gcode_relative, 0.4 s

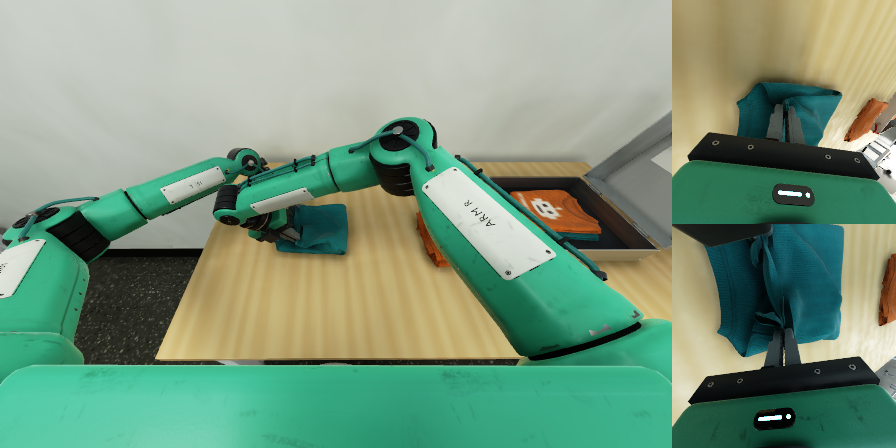R 524 125 47, 20 -51 -84, 7 -84 54, 4. L 652 140 46, 4 -53 -85, 8 -85 53, 5. Base. Head 0 50. Camera 133 2 578, 64 0 -77, 0 -100 0

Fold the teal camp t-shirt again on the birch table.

T1 G91 G1 X0.2 Y4.9 Z-1.0 A0.4 B-0.1 C-1.0 S0.0
T2 G91 G1 X1.0 Y2.3 Z-1.8 A0.5 B-0.4 C-1.0 S6.9
